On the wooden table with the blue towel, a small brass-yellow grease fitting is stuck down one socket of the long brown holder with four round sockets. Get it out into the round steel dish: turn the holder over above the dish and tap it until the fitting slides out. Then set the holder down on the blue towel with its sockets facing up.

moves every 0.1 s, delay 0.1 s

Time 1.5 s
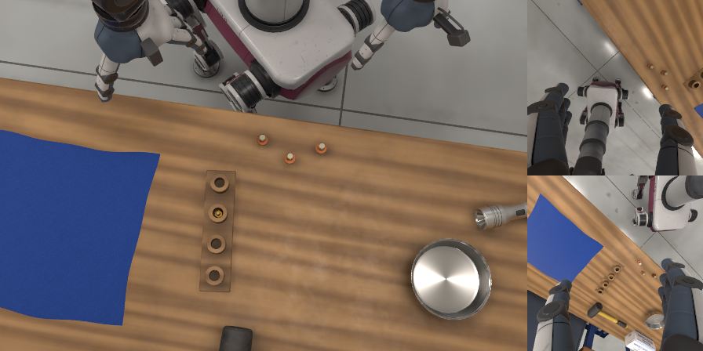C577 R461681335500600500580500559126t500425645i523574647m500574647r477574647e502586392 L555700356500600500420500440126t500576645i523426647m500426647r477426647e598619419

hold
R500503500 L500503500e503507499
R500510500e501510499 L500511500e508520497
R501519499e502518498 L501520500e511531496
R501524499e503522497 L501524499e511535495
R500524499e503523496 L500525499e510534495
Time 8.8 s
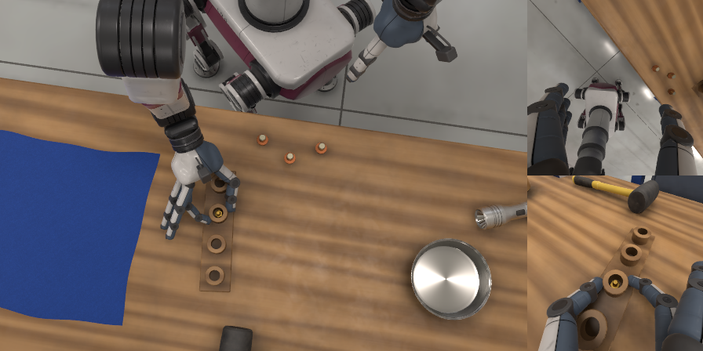C577 R480763296532561428412490453032t500474645i523601630m500524647r477601630e466648329 L555713356500600500420500440126t500576645i523426647m500426647r477426647e605639416

Rt500518493i500494505m500473488r500494505
R501497500t500521493i500494505m500470488r500494505
R502491499t500521492i500493505m500470487r500493505
R510482497500499501500i500493504m500469487r500493504
R523474493499497501500t500522492i500493504m500468486r500493504e517475510
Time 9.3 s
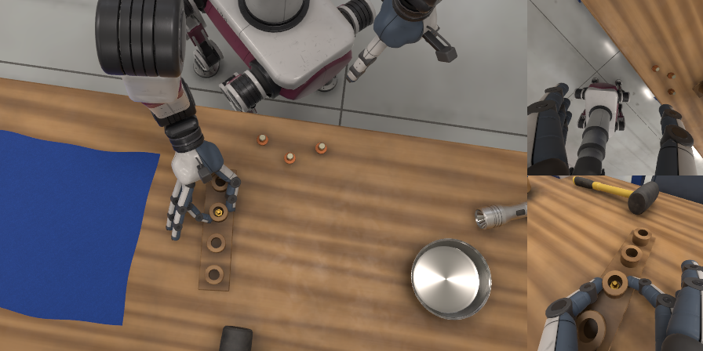C577 R480761295532561428412490453030t500475645i523592638m500523646r477592638e467644330 L555713356500600500420500440126t500576645i523426647m500426647r477426647e605639416

R537471488496492503500t500522492i500493504r500493504e527474512
R548473484493486505500t500524490i500493504m500467484r500493504e532479512
R554476482491481506500t500525489i500493504m500465482r500493504e535486512
R556480481489479506500t500524490i500493503r500493503e533492510
R557483481488478506500
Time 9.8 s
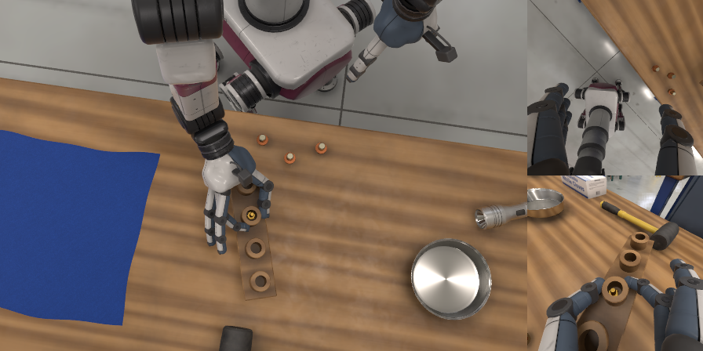C577 R503747288543557430426478436025t500477644i523581644m500520645r477581644e483635336 L555713356500600500420500440126t500576645i523426647m500426647r477426647e605639416

R558485481488479506500
R558487481488480506500
R560489480488481505500
R560490480488482504500e526512504
R560492480488482503500e525516503
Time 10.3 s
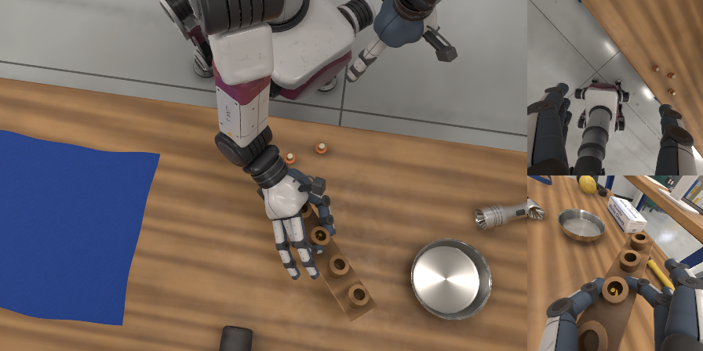C577 R535740277562548438457455422025t500477644i523577645m500520645r477577645e497638339 L555712356500600500420500440126t500576645i523426647m500426647r477426647e605639416

R560493480488482503500e522520501
R560495479488482503500e521526499
R560495479487482502500
R560497479486482501500
R557500480486482501500
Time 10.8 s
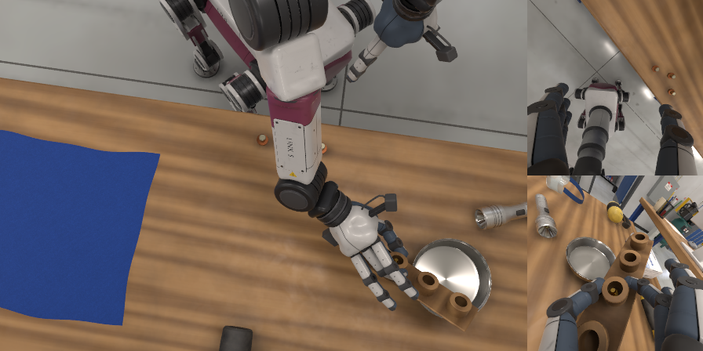C577 R567737267579539452486436424025t500477644i523577645m500520645r477577645e508652339 L555712356500600500420500440126t500576645i523426647m500426647r477426647e605639416

R550501481487483500500
R539502485489486500500
R525502490492491499500
R513501495495495499500
R504501497
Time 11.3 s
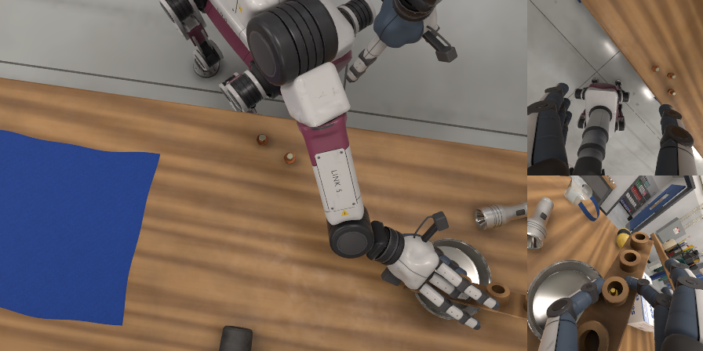C577 R589737260589532466504423436025t500477644i523577645m500520645r477577645e511672338 L555713356500600500420500440126t500576645i523426647m500426647r477426647e605639416

hold
hold
R500500500
R500500500498499500500
R500500499495498500500
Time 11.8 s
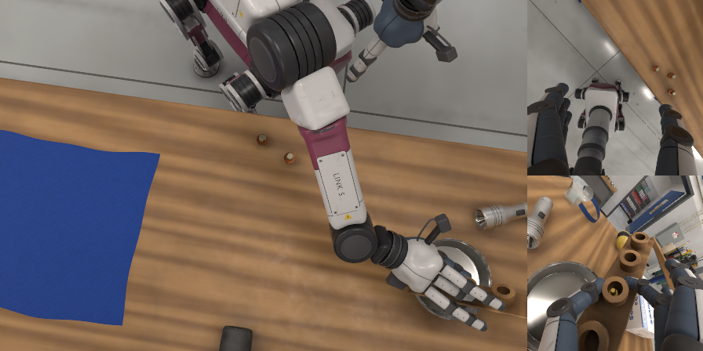C577 R590737260589531467504422437025t500477644i523577645m500520645r477577645e511673338 L555713356500600500420500440126t500576645i523426647m500426647r477426647e605639416

R499501498490497501500
R500501498483495503500
R501501498476494504500
R501501498471493504500
R500501498469493504500
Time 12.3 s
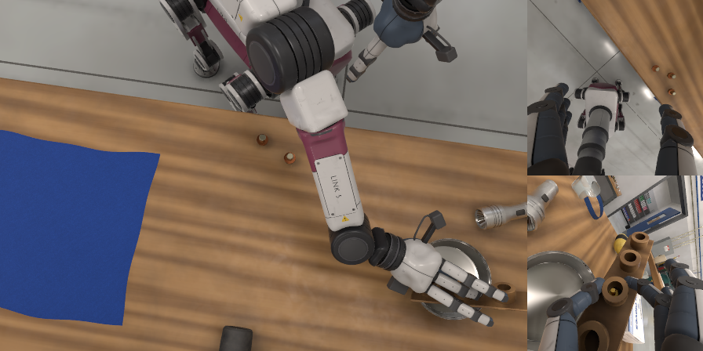C577 R590738259591525466512408463025t500477644i523577645m500520645r477577645e511678338 L555713356500600500420500440126t500576645i523426647m500426647r477426647e605639416

R500499498467493504500
R501499499467494505500
R501498500467495505500
R501497501467496505500
R501496501467496505500
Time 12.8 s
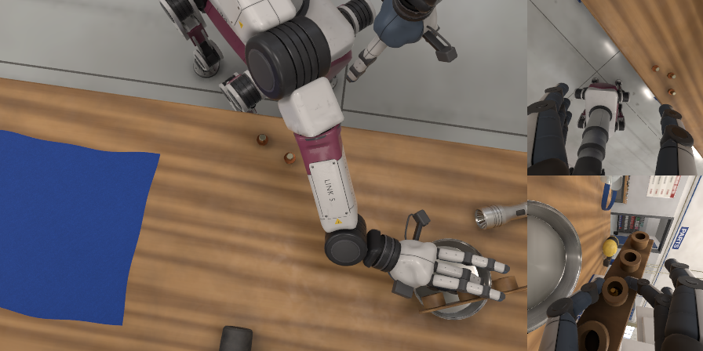C577 R590737258593513465522405523025t500477644i523577645m500520645r477577645e510684339 L555713356500600500420500440126t500576645i523426647m500426647r477426647e605639416

R501495502467497505500
R501494503466498505500
R501494503466499505500
R501493503467500505500
R501492503467501505500
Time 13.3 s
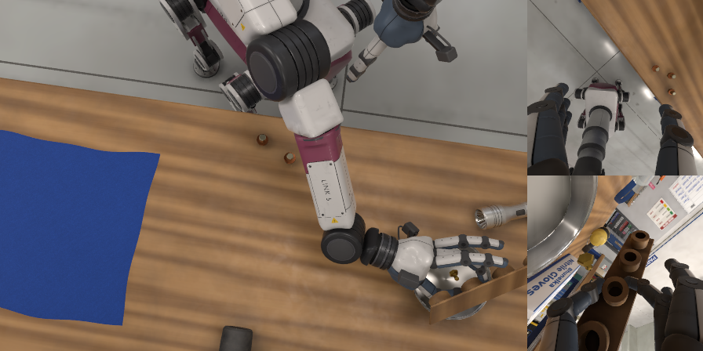C577 R591734259594500465528438573025t500477644i523577645m500520645r477577645e511688340 L555713356500600500420500440126t500576645i523426647m500426647r477426647e605639416

R501490504467502505500
R500490504468502505500
R500490504471502504500
R500493503477502503500
R501495502484502502500
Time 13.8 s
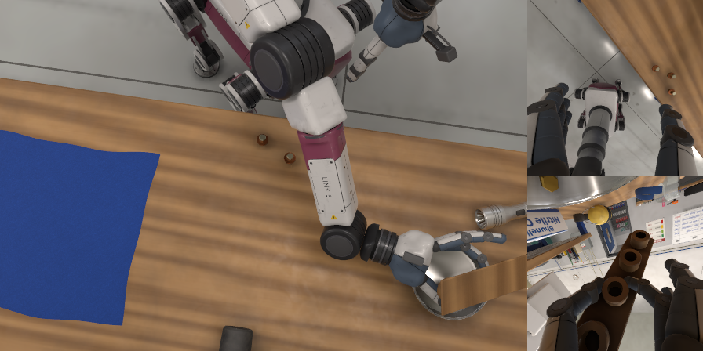C577 R591729261593488465534488593025t500477644i523577645m500520645r477577645e513688341 L555713356500600500420500440126t500576645i523426647m500426647r477426647e605639416

R501496502491501501500
hold
R500500500499500500500
hold
hold
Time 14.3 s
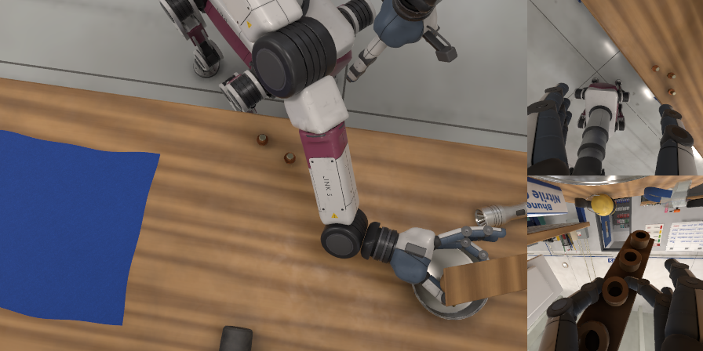C577 R591728262593486465535500594025t500477644i523577645m500520645r477577645e513689341 L555713356500600500420500440126t500576645i523426647m500426647r477426647e605639416

R498499500504500500500
R494497501509500499500
R488495503517501498500
R480494504525502497500
R470493506531503496500
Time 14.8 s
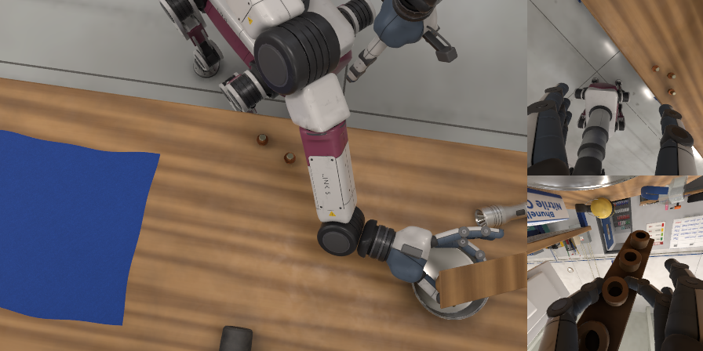C577 R587727262592491462536483592025t500477644i523577645m500520645r477577645e514677340 L555713356500600500420500440126t500576645i523426647m500426647r477426647e605639416

R462494507534503495500
R455496508534504494500
R451498509534505493500
R448499510533506493500
R445499510531507493500
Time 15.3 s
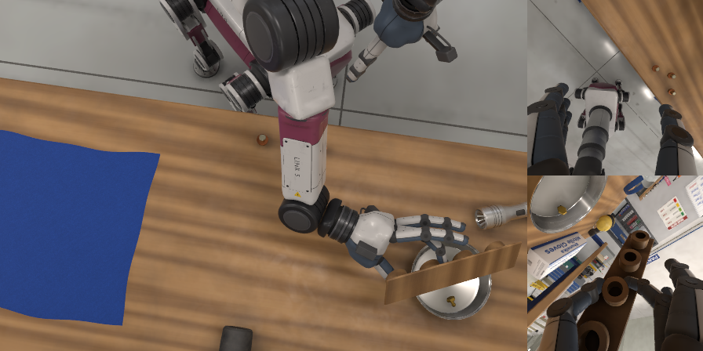C577 R565725266589506454537431562025t500477644i523577645m500520645r477577645e506654338 L555713356500600500420500440126t500576645i523426647m500426647r477426647e605639416

R443500511529508492500
R442502511529508492500
R441503510528508492500t500524490m500466483
R441503510527509492500
R440504510526510492500
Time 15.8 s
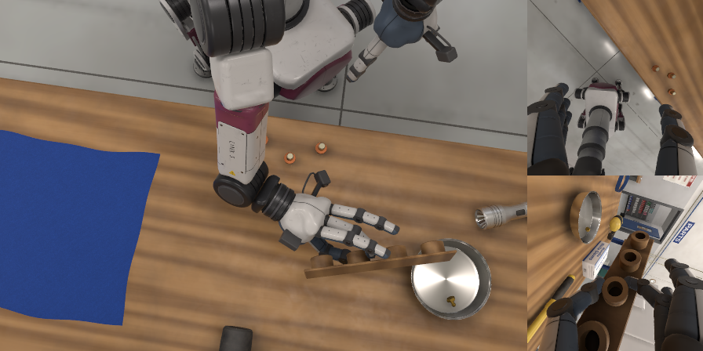C577 R536726272583520448531406514025t500477644i523577645m500520645r477577645e487640335 L555713356500600500420500440126t500576645i523426647m500426647r477426647e605639416

R440505511525510492500
R439506511525511492500
R439506511525511491500
R439507510524512491500
R440508510523512491500e467495503
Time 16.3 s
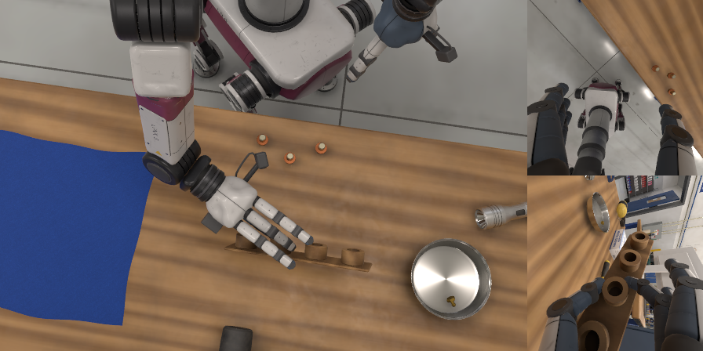C577 R504729278576532444514407466025t500477644i523577645m500520645r477577645e466634335 L555713356500600500420500440126t500576645i523426647m500426647r477426647e605639416

R440508511522513491500
R440508511522513491500
R440508510522514491500
R441509510522515491500
R442510510522516491500
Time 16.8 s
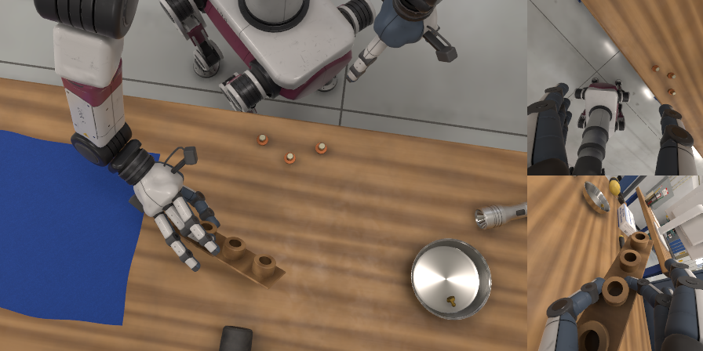C577 R469734284568545442484432429025t500477644i523577645m500520645r477577645e450633337 L555712356500600500420500440126t500576645i523426647m500426647r477426647e605639416

R443511510521516490500
R443511510521517490500
R442512510521517490500
R442513511519517491500
R441515511517516491500
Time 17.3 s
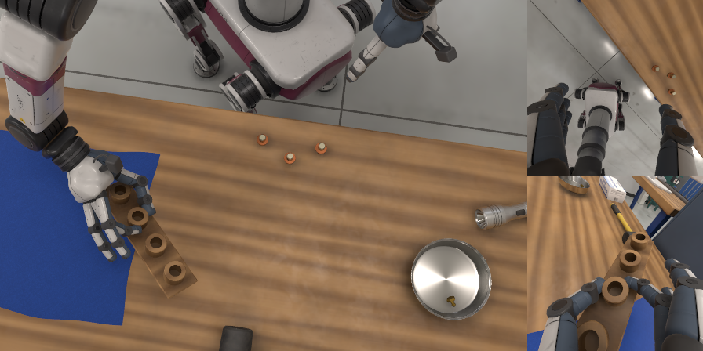C577 R442739289560555442454464419025t500477644i523577645m500520645r477577645e438637338 L555713356500600500420500440126t500576645i523426647m500426647r477426647e605639416

R440517511515515492500
R440520511513513494500
R441523510509509496500t500491505i500525484m500517509r500525484
R446524509505506498500i500521488r500521488
R467516506502503499500t500492504i500519488r500519488
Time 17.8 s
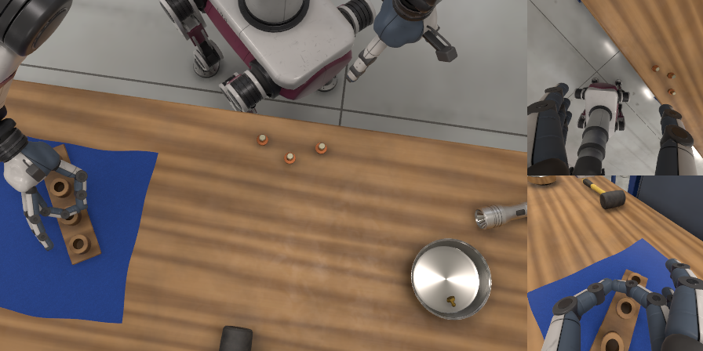C577 R411750295555561443434489425002t500486642i523590638m500507642r477590638e423652340 L555713356500600500420500440126t500576645i523426647m500426647r477426647e605639416

R489506502
Ri500504497r500504496
Rr500502498
hold
R499500501t500494500m500506500
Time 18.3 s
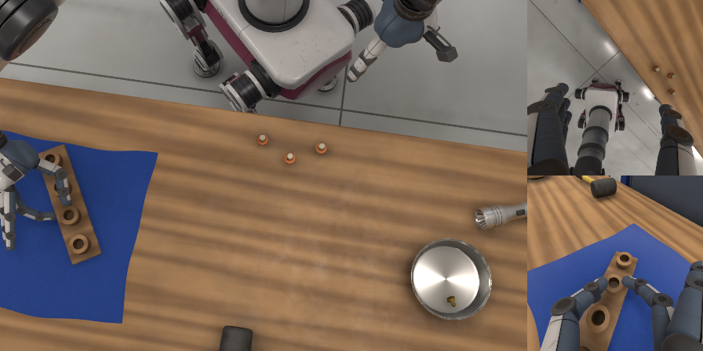C577 R405753296554561442433490427019t500480645i523602630m500517647r477602629e421654341 L555713356500600500420500440126t500576645i523426647m500426647r477426647e605639416

R499499505500502500500t500486500m500515500
R497498511500505500500t500483500m500517500
R495495520500508500500
R493494527500511500500
R492496529500514500500
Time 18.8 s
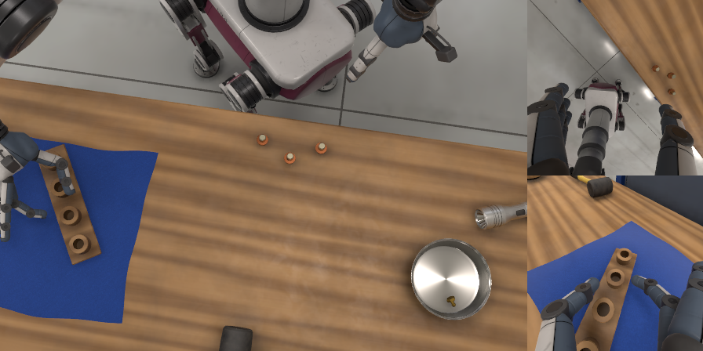C577 R403751302549561438427490433052t500465645i523603629m500534647r477603629e422651341 L555713356500600500420500440126t500576645i523426647m500426647r477426647e605639416

R493499526500513500500
R495503517500510500500
R498506509500506500500
hold
R500501501
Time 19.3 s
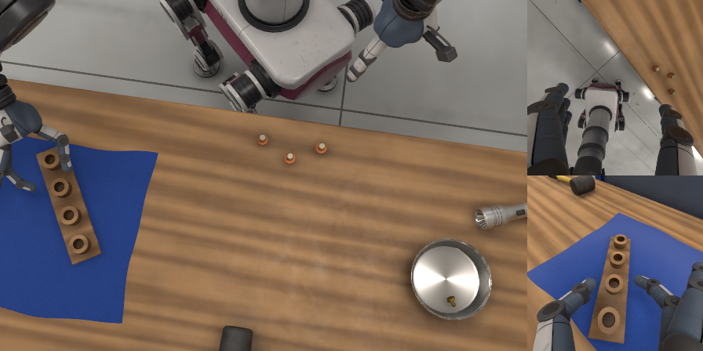C577 R400752311536561430416489447055t500463645i523603629m500535647r477603629e421650342 L555713356500600500420500440126t500576645i523426647m500426647r477426647e605639416

hold
hold
R501506497
R502512494
R503518493
R504521493
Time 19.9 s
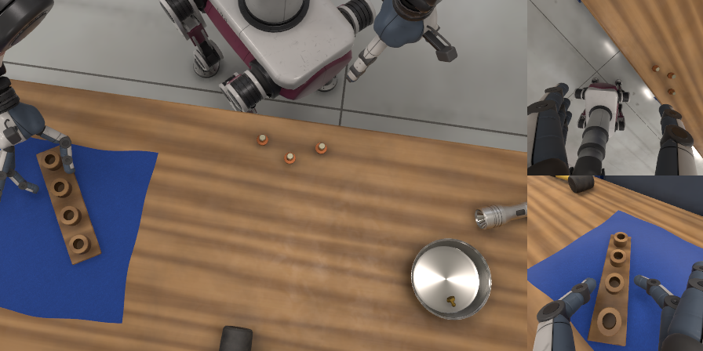C577 R401755310537561430416490447055t500463645i523603629m500535647r477603629e419652343 L555713356500600500420500440126t500576645i523426647m500426647r477426647e605639416

R503519495
R501514498
R500508499
hold
hold
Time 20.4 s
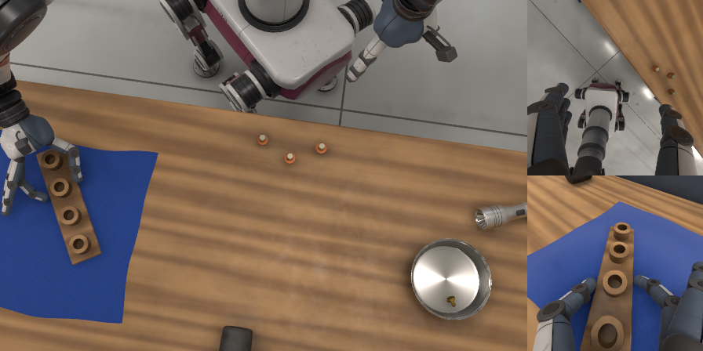C577 R402763308537561430416490447055t500463645i523603629m500535647r477603629e416656344 L555713356500600500420500440126t500576645i523426647m500426647r477426647e605639416

hold
Rt500508500m500492500
Rt500512500m500488500
Rt500512500m500488500
Rt500512500m500489500
Rt500504499i500499501m500494498r500499501
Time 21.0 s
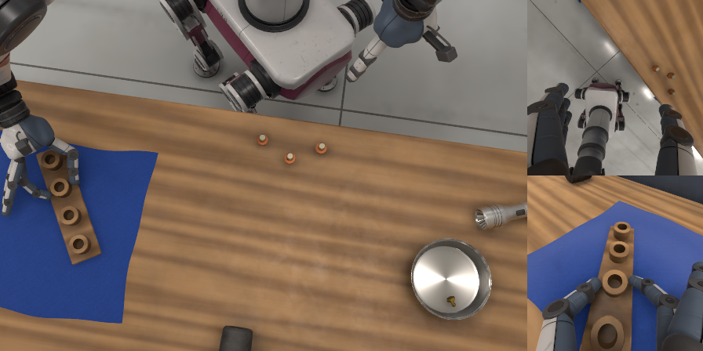C577 R402763308537561430416489447034t500473645i523603629m500524647r477603629e416656344 L555713356500600500420500440126t500576645i523426647m500426647r477426647e605639416

Rt500512496i500497503m500480493r500496504
Rt500521491i500494505m500467484r500494505
Rt500525489i500493506m500463481r500494505
R500496500t500526489i500494505m500462480r500494505
R500490500i500494505m500462481r500494505
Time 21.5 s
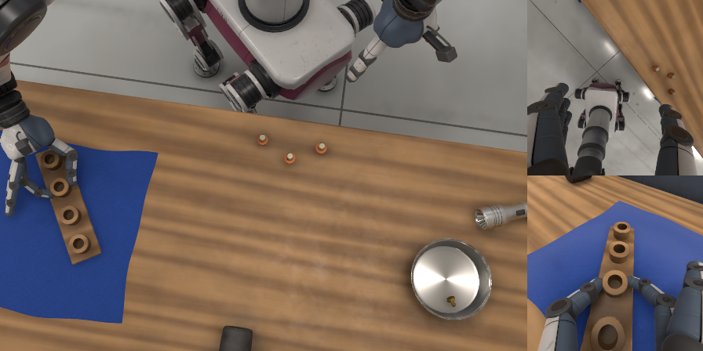C577 R402763308537561430416490447029t500475644i523597634m500522646r477597634e417656343 L555713356500600500420500440126t500576645i523426647m500426647r477426647e605639416

R500478498500501500500i500494504r500493505e511483497
R499464496500502500500i500495503e518474496
R496462488500509500500i500496503
R493475478500519500500i500494503r500496502
R493498476500521500500i500495503r500496503
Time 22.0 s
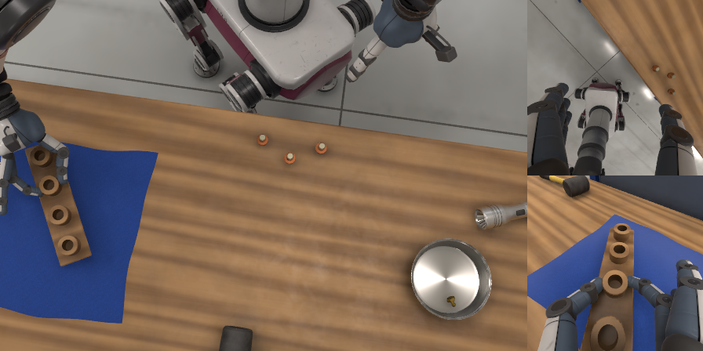C577 R400748304530562427411489455029t500475644i523589640m500522646r477589640e426644341 L555713356500600500420500440126t500576645i523426647m500426647r477426647e605639416

R495522483499513500500i500498501r500495503
R496534492i500497502r500497502
R497530497500501500500r500500499
R499521499i500498501r500500499
R501513500r500499500
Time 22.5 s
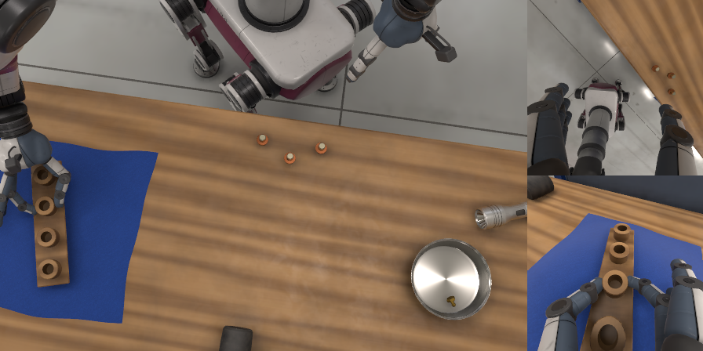C577 R398759298518561423405490470029t500475644i523583643m500522646r477584642e420652342 L555713356500600500420500440126t500576645i523426647m500426647r477426647e605639416

R500508500r500495502
hold
Ri500499500r500495502
hold
Ri500498501
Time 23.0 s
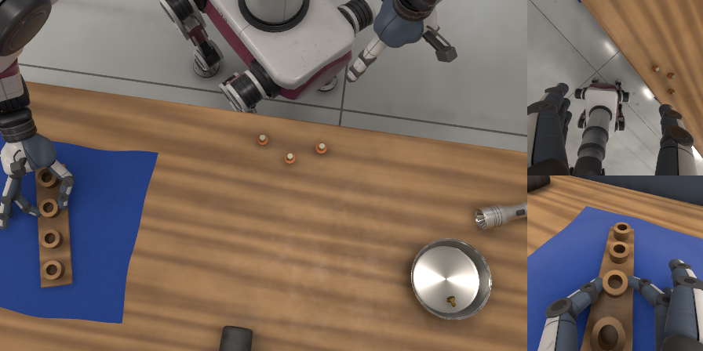C577 R398762298517561423405489470029t500475644i523582644m500522646r477578645e419653342 L555713356500600500420500440126t500576645i523426647m500426647r477426647e605639416

Rt500513496i500499500m500479493
R501501500t500500499i500501500m500499500r500501500
Rt500498500m500501500
R500501500t500498500m500502500
Rt500497500m500503500
R500499500t500492500i500505497m500508500r500507496
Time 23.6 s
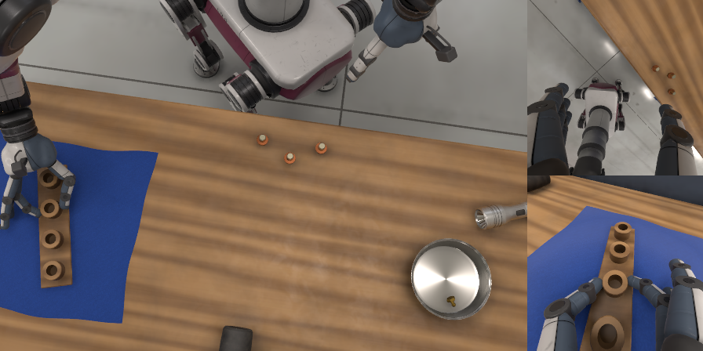C577 R398763298517561423405489470035t500473644i523583643m500525647r477579644e419654342 L555713356500600500420500440126t500576645i523426647m500426647r477426647e605639416

R500496501t500484501i500510493m500516500r500514492
R500491501t500480501i500515490m500520500r500516491
R500483501t500484500i500512491r500515490
R499472503i500510492r500510492
R498462507
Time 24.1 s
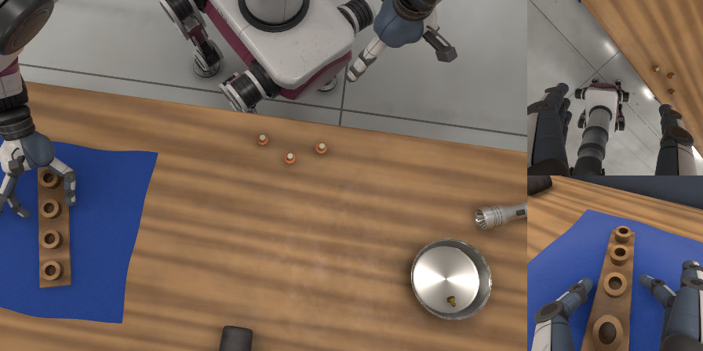C577 R398757298517562423405489470074t500453645i523597634m500546647r477598633e423648341 L555713356500600500420500440126t500576645i523426647m500426647r477426647e605639416

R497455513r500503497
R496456517i500503498r500503498
R496461519
R496471518i500504496r500503497
R497482513
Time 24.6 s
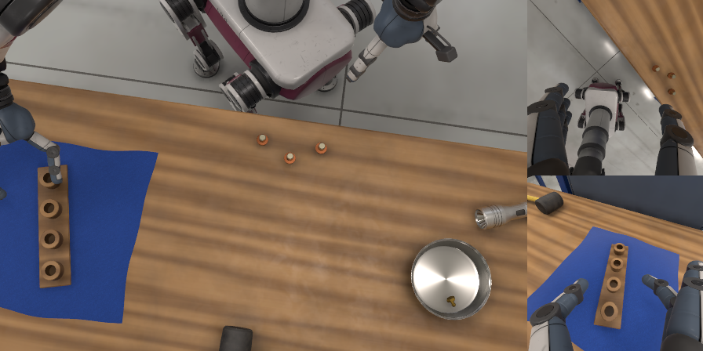C577 R396736306517562423405489470079t500451645i523600632m500547647r477601631e433635342 L555713356500600500420500440126t500576645i523426647m500426647r477426647e605639416

R498491507
hold
hold
hold
hold
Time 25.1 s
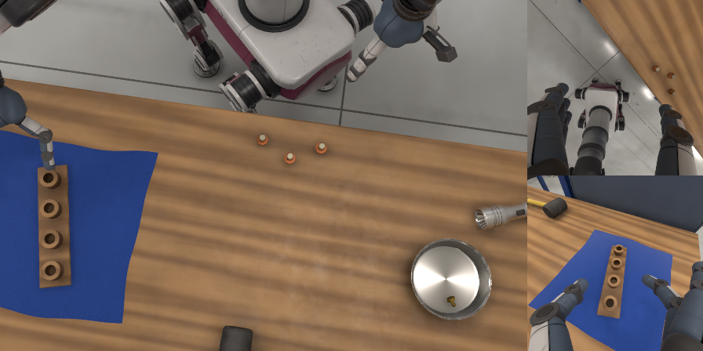C577 R396732309517561423405489470079t500451645i523602629m500547647r477602629e434634342 L555713356500600500420500440126t500576645i523426647m500426647r477426647e605639416

hold
hold
hold
hold
hold
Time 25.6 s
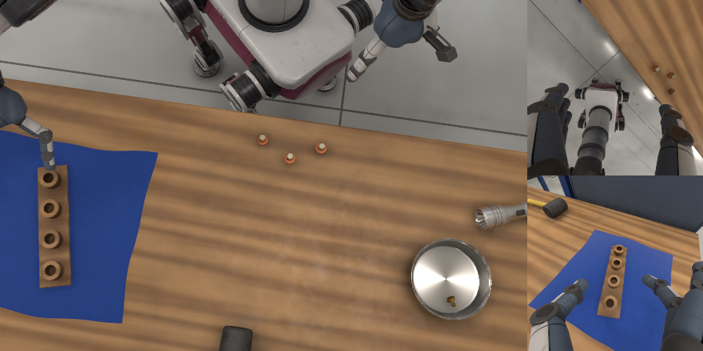C577 R396732309517561423405489470079t500451645i523602629m500547647r477602629e434634342 L555713356500600500420500440126t500576645i523426647m500426647r477426647e605639416

hold
hold
hold
hold
hold
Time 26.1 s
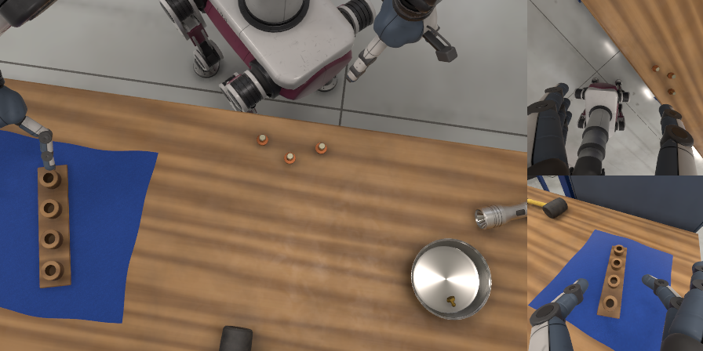C577 R396732309517561423405489470079t500451645i523602629m500547647r477602629e434634342 L555713356500600500420500440126t500576645i523426647m500426647r477426647e605639416

done
